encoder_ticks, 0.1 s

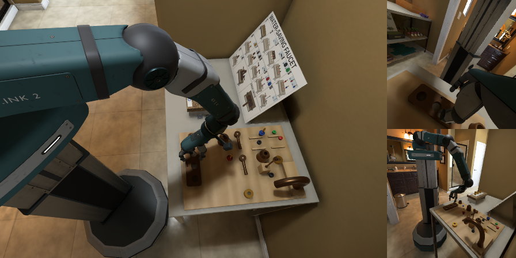R joints -59 93 58 69 -155, 296 340 68, 17 -21 -96, -78 -63 0, 33, tips 15 14 124, 15 79 125, 6 44 74. Torso joints 965. Base. Camera 424 129 772, -25 40 -88, 83 56 2
1375,3103,2708,2833,289,33,15,14,124,15,79,125,6,44,74,965,0,0,2048

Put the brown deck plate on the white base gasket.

1387,3122,2692,2830,280,43,15,7,124,15,87,125,6,44,75,965,0,0,2048
